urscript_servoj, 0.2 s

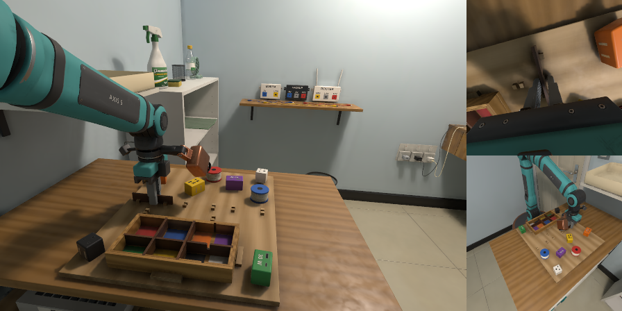R joints -1 0 114 0 66 92, 624 5 28, 0 0 -100, 100 -2 0, 15. Camera 58 -268 402, 92 9 -37, 11 -99 3
servoj([-0.0092, -0.0055, 1.9943, -0.0019, 1.1543, 1.6043])
rq_move(220)

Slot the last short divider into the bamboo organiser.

rq_move(255)
